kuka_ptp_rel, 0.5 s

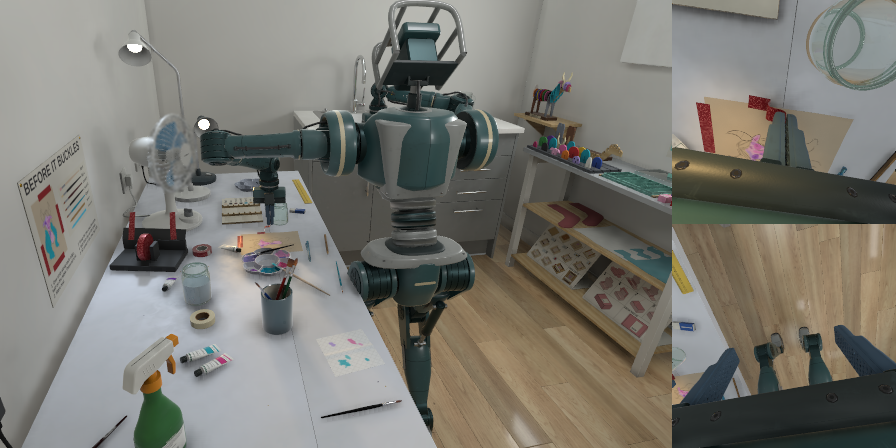R joints 98 20 -85 87 -83 98 -113, 478 -52 266, 0 0 -100, 0 -100 0, 110. L joints 77 86 -104 122 76 -71 32, 304 381 47, -5 0 -100, -11 -99 0, 1. Torso joints 350. Base. Camera -1113 500 685, 88 -22 -42, -23 -97 3

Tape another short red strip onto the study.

L: PTP_REL {A1 -1.82, A2 -1.14, A3 -1.05, A4 0.53, A5 -2.73, A6 2.56, A7 2.71}
L: GRIP(0.0)
